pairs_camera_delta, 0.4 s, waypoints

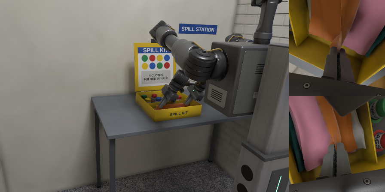R 267 43 1347, -44 71 55, -30 -70 65, 3. L 97 58 1272, -52 77 38, 32 58 -74, 3. Base. Camera 1340, 4 -94 -33

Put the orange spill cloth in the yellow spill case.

R: position x=+4 y=+15 z=-8 rotation rx=+3.9 ry=-0.3 rz=+1.5 grip=+2 | L: position x=+4 y=+16 z=-9 rotation rx=+2.9 ry=-0.2 rz=+0.9 grip=+3
